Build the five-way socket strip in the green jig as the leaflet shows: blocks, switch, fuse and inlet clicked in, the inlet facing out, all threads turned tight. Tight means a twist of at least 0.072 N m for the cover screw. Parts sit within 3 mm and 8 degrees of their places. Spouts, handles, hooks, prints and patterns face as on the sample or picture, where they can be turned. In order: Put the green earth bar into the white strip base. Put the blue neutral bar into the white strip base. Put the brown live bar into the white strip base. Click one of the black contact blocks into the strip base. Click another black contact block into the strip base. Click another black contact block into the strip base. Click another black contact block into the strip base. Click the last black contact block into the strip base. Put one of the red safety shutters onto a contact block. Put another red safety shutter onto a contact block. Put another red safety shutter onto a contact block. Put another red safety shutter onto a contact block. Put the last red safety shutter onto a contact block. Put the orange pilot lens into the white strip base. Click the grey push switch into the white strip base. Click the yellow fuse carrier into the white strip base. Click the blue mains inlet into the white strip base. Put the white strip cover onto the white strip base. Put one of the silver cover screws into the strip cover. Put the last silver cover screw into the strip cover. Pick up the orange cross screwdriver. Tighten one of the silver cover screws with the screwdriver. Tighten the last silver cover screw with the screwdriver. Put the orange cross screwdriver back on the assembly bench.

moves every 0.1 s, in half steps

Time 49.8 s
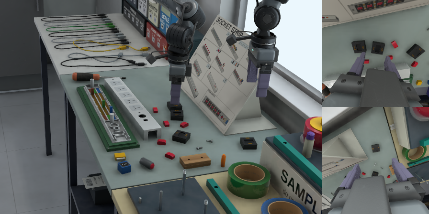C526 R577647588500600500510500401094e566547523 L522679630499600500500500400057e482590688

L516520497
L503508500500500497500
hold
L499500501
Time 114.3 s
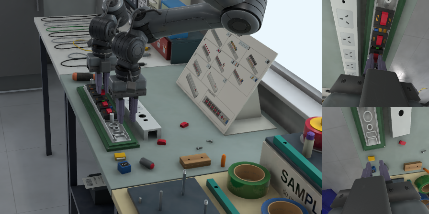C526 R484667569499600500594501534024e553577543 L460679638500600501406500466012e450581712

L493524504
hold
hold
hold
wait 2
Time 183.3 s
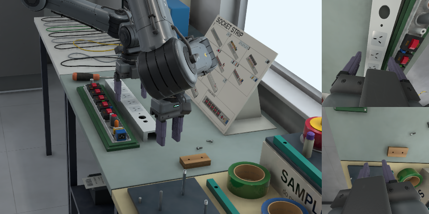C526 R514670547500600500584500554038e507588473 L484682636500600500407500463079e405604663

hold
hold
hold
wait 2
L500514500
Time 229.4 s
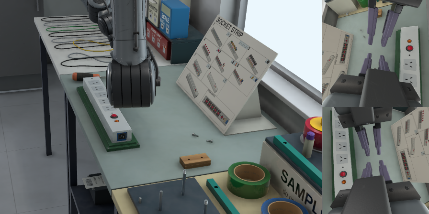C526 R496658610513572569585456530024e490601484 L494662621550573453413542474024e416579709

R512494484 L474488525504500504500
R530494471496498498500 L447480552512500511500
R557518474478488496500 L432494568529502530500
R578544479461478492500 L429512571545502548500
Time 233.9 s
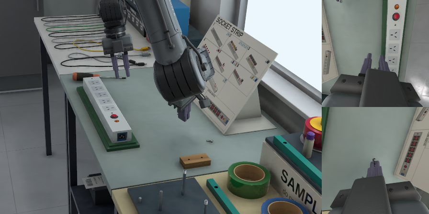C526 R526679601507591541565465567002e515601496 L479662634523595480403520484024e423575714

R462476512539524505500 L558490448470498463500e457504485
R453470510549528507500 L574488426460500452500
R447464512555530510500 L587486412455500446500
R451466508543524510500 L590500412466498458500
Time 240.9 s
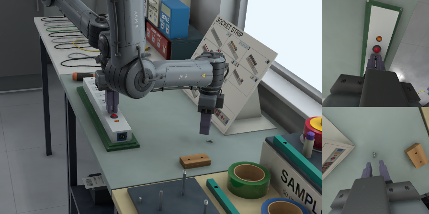C526 R543685591500600500481500402024e488614526 L471680606500600500406500466007e417605676

L499506501
L500504500
hold
hold
L500500500
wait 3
L500500500500500500512
hold
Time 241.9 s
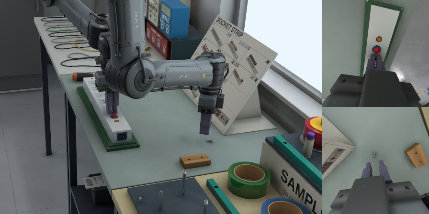C526 R543685591500600500481500402024e488614526 L471680606500600500406500466007e417605676

hold
hold
hold
hold
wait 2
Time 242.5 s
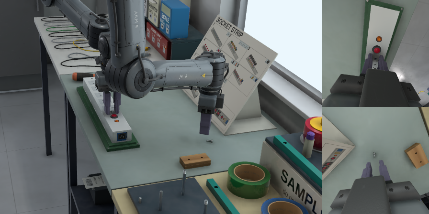C526 R543685591500600500481500402024e488614526 L471680606500600500406500466019e417605676

R503516503499524499500
R505530506499542499500
R505536503500530500500
R500536500
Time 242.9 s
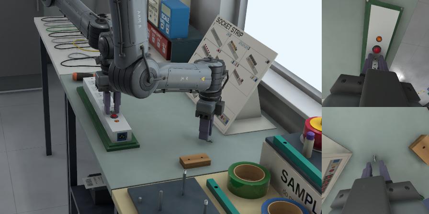C526 R544692592500600500461500408024e490614525 L471680606500600500406500466019e418605676

R499524499
R500510500501500499476
R501504501
hold
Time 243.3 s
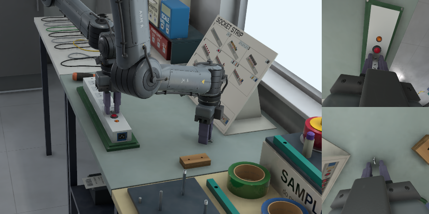C526 R544694592500600500461501408024e492613525 L471680606500600500406500466019e418605676

hold
hold
hold
hold
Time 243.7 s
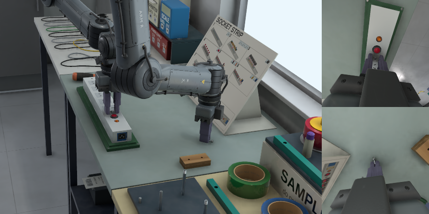C526 R544694592500600500461500408002e492614525 L471680606500600500406500466019e418605676

hold
hold
R488472505500490500500
R478446511500478500500
R469452517499456501500
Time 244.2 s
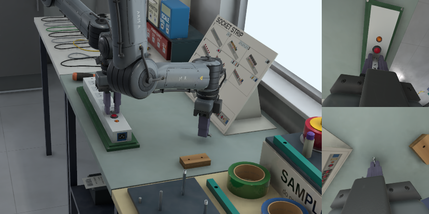C526 R542690593500600501466501406002e489614525 L471680606500600500406500466019e417605676

R465472518499436501500
R465480518500426500500
R466484516500424500500
R468486518500426500500
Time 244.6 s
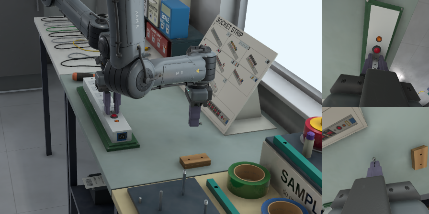C526 R534683597500600500522500402002e488614525 L471680606500600500406500466019e417605676

R466486519500426500500e510500515
R466486519500424500500e510500518
R469486519501426499500e509498508
R470488524516432494500e539492460
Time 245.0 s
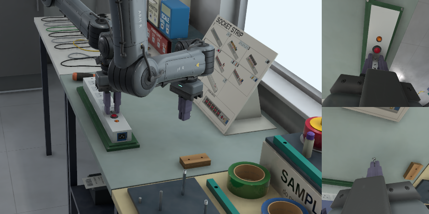C526 R526680601501600501572500430002e490614527 L471680606500600500406500466019e417604676

R474488525532436488500e578480407 L501496499500500500504
R475488520536438484500e594466387 L510474502496502496500
R472488522539440481500e588456395 L519452512492504488500
R470486527540440475500 L532452527478508472500
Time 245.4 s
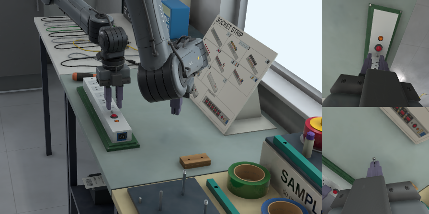C526 R521677606506597524594502467002e508607507 L473676606503600498406502467023e416603679

R472484525540442470500 L549460531464512457500
R474482525538446464500 L554464537460514450500
R476482524536448460500 L556464536459514445500
R475482523534452457500 L559464536462514443500
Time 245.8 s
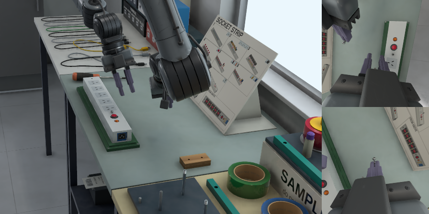C526 R514674612510582557597478513002e518599496 L485666615537587469408529472023e417587702

R475480523531458456500 L564466536465512446500
R473482521523470466500 L571484528475508460500
R475486517514482477500 L574506517488502481500
R484492509508492488500 L558520496496500493500
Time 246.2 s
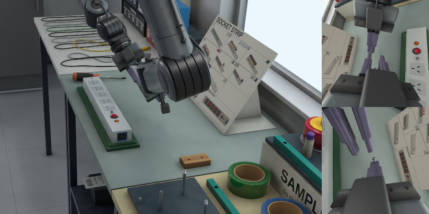C526 R508670616514567573582451529002e517599494 L500663621558567452418550471023e418581708

R494496502 L535524485
L515516490
L503506497
hold
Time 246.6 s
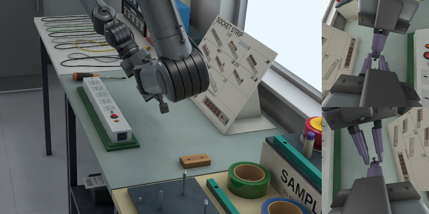C526 R507669617514566574581450529002e516599494 L504666619558566452419551471023e420586705

hold
L500498500
L500498503500500500476
L500498503
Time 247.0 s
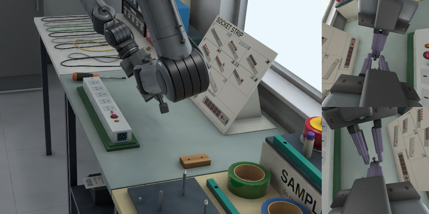C526 R507669617514566574581450529002e516599494 L504666619558566452419551471023e420585705

hold
hold
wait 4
R500500500500500500512
hold
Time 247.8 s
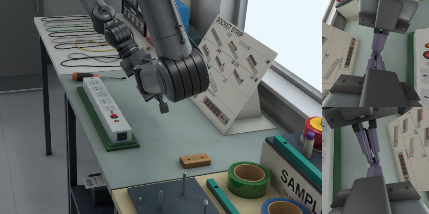C526 R507669617514566574581450529002e516599494 L504666619558566452419551470007e420585705

hold
hold
hold
hold
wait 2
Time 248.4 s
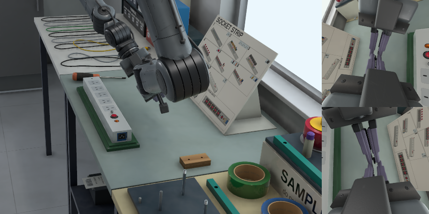C526 R507669617514566574581450529014e516599494 L504666619558566452419551471007e420585705

R496488471499498501500 L473488524
R491480441491498502500 L443478553502500506500
R488492423468500507500 L418490576510496520500
R489506419448500511500 L407510588522492534500
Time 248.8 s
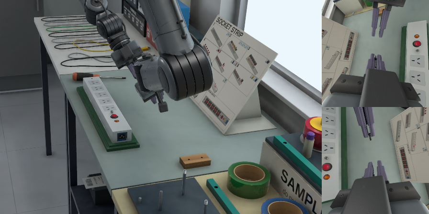C526 R505667608512571570582453533014e517594487 L496663627556569454417548471007e415574712

R495510432447500510500 L419516580522494534500
R496508445456500507500 L435514563518494529500
R496508453461500508500 L444514555520494528500
R497508454464500508500 L446514551518494527500
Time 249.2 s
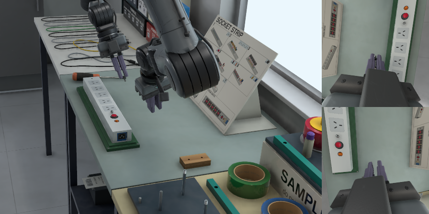C526 R504669592507593537585475547014e520594488 L477666644537588470408529472007e414562718

R498506459468500507500 L447512552518494524500
R495506461470500505500e473538548 L448510549517494522500
R494508463470500505500e489538566 L449510548516494524500
R496506466471500507500e546512582 L446512553518494524500
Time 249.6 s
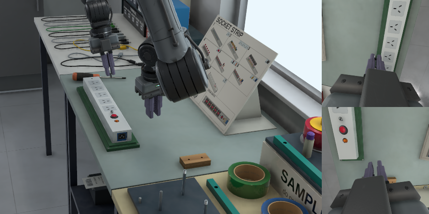C526 R503670584503599516585490551014e516600497 L465669655521596483406515471007e414557720

R501504462474500504500e602474581 L431516570524492530500
R505504455476502503500e611454565 L419520580526490533500
R502506466e567466539 L434526561517494522500
R499502487 L460530533506498510500
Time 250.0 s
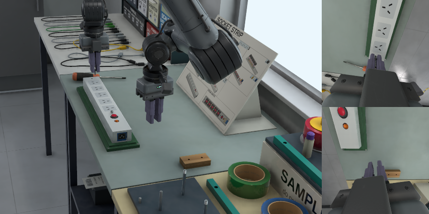C526 R503671576501600501586499551014e535594509 L450673670502600499406501467007e414554721

L482520513
R501500501499500501500
hold
hold
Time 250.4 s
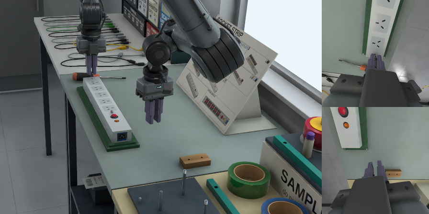C526 R503671576500600500586500552014e535594510 L448676672500600500406500466007e414554721

hold
hold
hold
L500502500
L500506500501500499500
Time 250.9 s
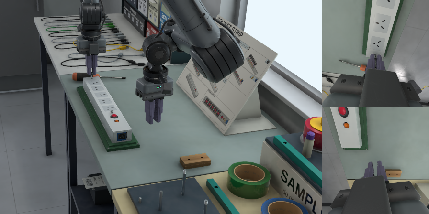C526 R503671576500600500586500552014e535594510 L448676672500600500406500466007e414554721

L500506500
L500506500
L501506499
L501508499
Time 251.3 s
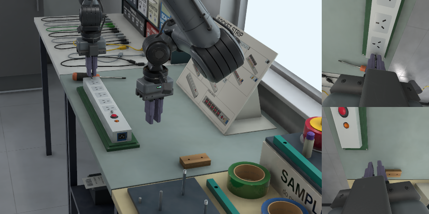C526 R503671576500600500586500552014e535594510 L448677672501600501406501466007e414555721

L500500500
hold
hold
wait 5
L501500499
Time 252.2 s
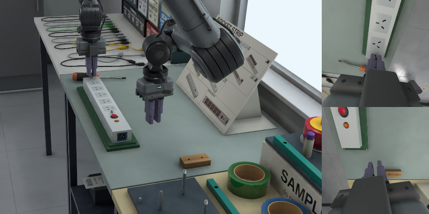C526 R503671576500600500586500552014e535594510 L448677672501600501406501466007e413555721

hold
L500502500
L501506501
L500508500
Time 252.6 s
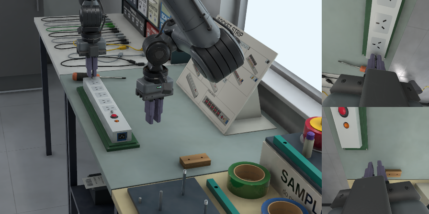C526 R503671576500600500586500552014e535594510 L448678672501600501406501466007e414556721

L500508500
L500510500
L500510500
L500508500
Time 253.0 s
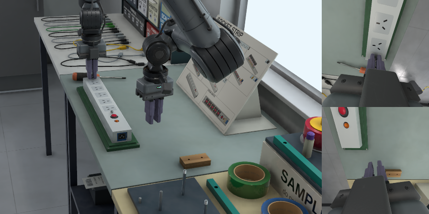C526 R503671576500600500586500552014e535594510 L448680672501600501406501466007e414558720

hold
hold
L500500500
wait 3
L500500500500500500513
hold
hold
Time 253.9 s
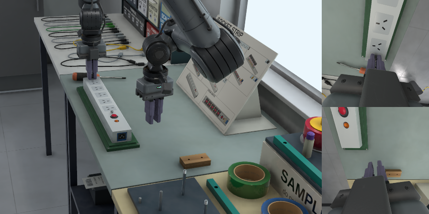C526 R503671576500600500586500552014e535594510 L448681672501600501406501466008e414558720

hold
hold
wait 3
R500496500 L500496500
R500486500e500486500 L500486500e500486500
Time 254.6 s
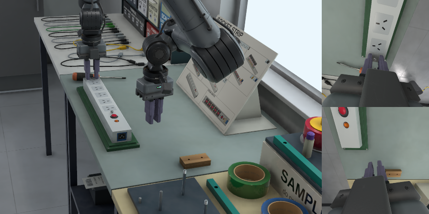C526 R503670576500600500586500551014e535594510 L448680671501600501406501466020e414558720

R500470500e500468500 L500470500e500468500
R500456500e501458501 L500456500e500456500
R500452500e503458503 L500452500e500454503
R501454501e508456506 L500454500e500456503
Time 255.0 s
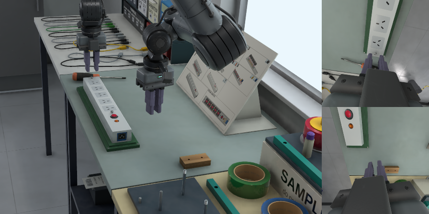C526 R503663576500600500586500552014e536586511 L448673672501600501406501466020e414549720

R501462501e500462500 L500462500e500462500
R500476500e492468494 L500476500e499474496
hold
hold
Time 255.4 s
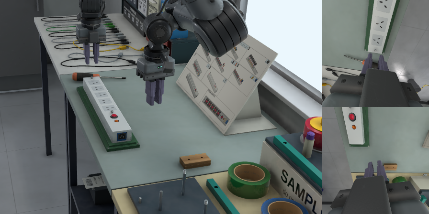C526 R503656576500600500586500552014e535579510 L448666671501600501406501466020e413543720

hold
hold
hold
B498502503
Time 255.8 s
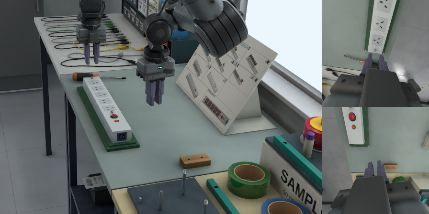C526 R503656576500600500586500552014e535579510 L448666671501600501406501466020e413543720

B492510513
B483521528
B474531542
B467538553
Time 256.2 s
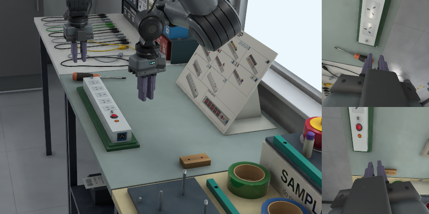C526 R495656585500600500581500558014e532579522 L432666676501600501409501459020e394543721

B462542559
B461543560
B464541557
B469536551
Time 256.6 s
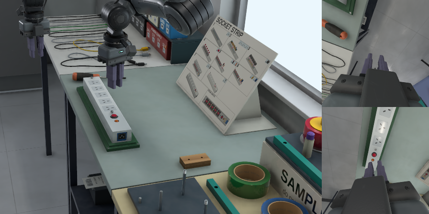C526 R470656604500600500570500572014e519579548 L393666682500600501418501443020e347543720

B476528539
B484518525
B494507510
hold
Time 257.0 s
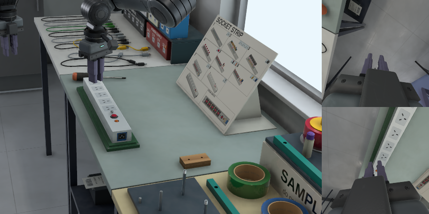C526 R458656611500600500563500578014e511579560 L374666682500600501423501436020e326543716

hold
hold
hold
hold
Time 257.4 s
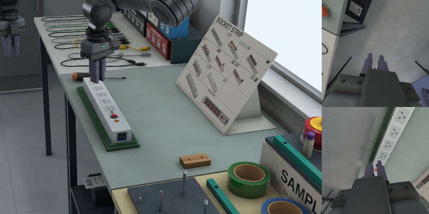C526 R459656610500600500563500577014e512579559 L375666682501600501423501437020e327543716

hold
L531506507499514501534
L564512515499530501500
L580514517500550500500
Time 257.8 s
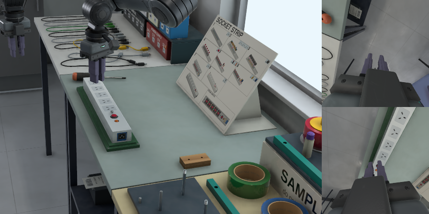C526 R459656610500600500563500577014e512579560 L382667684500600500416500445026e329548716

L573514516500566500500
L571514517500572500500
L571512517500574500500
L571512517500574500500
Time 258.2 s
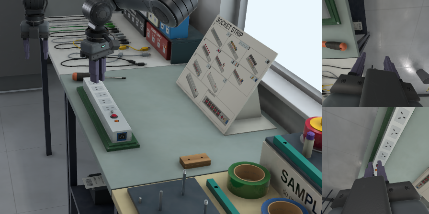C526 R459656610500600500563500577014e512579560 L398670688500600500400500496054e339558716

L570512515500572500500
L570512515500572500500
L570514515500574500500
L571514517500574500500
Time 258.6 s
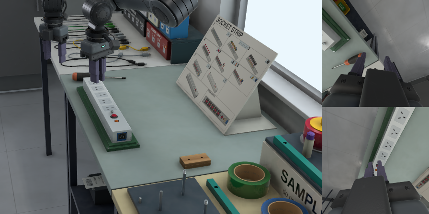C526 R459656610500600500563500577014e512579560 L414673691500600500414500550054e352566717

L570512515500572500500
L570512515500572500500
L570514518500572500500
L574516517500568500500
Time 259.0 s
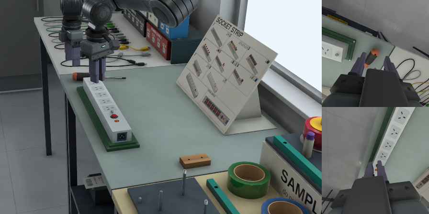C526 R459656610500600500563500577014e512579560 L429676695500600500454500589054e367570718

L574518517500558500500
L556524512500536500500
L532528509500514500500
L511518503
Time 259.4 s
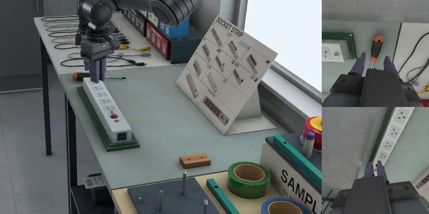C526 R459656610500600500563500577014e512579560 L442681698500600500481500598054e380572717

L503506500
L500500500
hold
hold
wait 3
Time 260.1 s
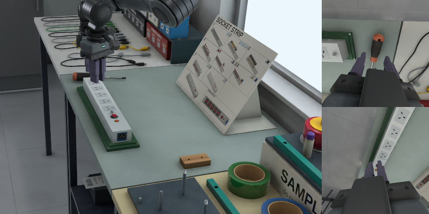C526 R459656610500600500563500577014e512579560 L442682699500600500481500598054e380573716

L500518500500502500500
L501534499500504500500
L501542499
L501540501
